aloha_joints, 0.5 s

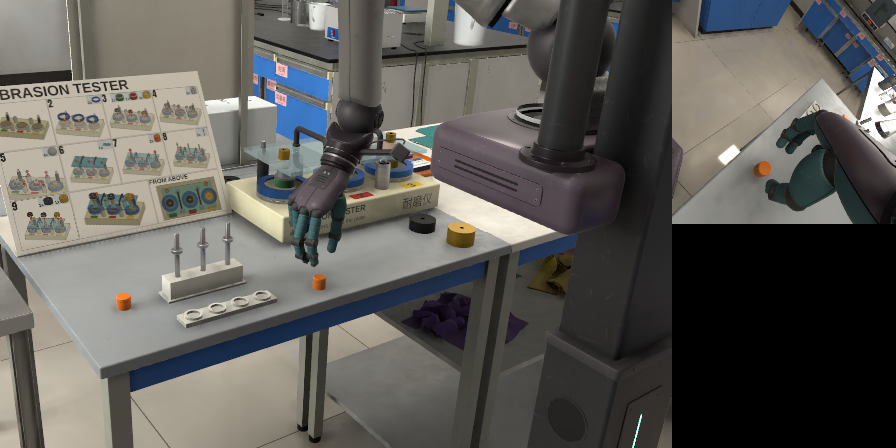R joints -39 60 -21 117 -86 -54 10, 324 211 67, 0 -2 -100, -30 95 -1, 42, tips 15 18 124, 23 75 126, 6 76 126, -9 40 66, -21 39 59. Torso joints 868. Base. Camera -577 876 584, 73 -56 -39, -59 -81 6
[-0.685, 1.049, -0.371, 2.043, -1.497, -0.940, 0.179, 0.44, 0.015, 0.018, 0.124, 0.023, 0.075, 0.126, 0.006, 0.076, 0.126, -0.009, 0.040, 0.066, -0.021, 0.039, 0.059, 0.868, 0.000, 0.000, 0.000]

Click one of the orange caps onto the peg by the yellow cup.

[-0.674, 1.081, -0.357, 2.030, -1.476, -0.945, 0.145, 0.43, 0.015, 0.018, 0.125, 0.023, 0.075, 0.126, 0.006, 0.076, 0.126, -0.010, 0.040, 0.065, -0.021, 0.039, 0.059, 0.868, 0.000, 0.000, 0.000]
